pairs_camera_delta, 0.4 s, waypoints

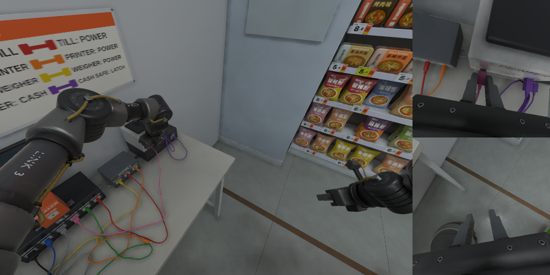R 428 211 570, -8 39 92, 98 -11 13, 30. L -284 39 797, -41 46 79, 56 -56 62, 16. Base. Head 0 42. Camera 688, 0 -74 -67

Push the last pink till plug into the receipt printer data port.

R: position x=-1 y=-1 z=+1 rotation rx=-0.1 ry=+0.1 rz=-0.1 | L: position x=-14 y=-6 z=+7 rotation rx=+0.5 ry=-0.5 rz=+0.3 grip=-16 | base forward=+0 left=+0 turn_left=+0.0
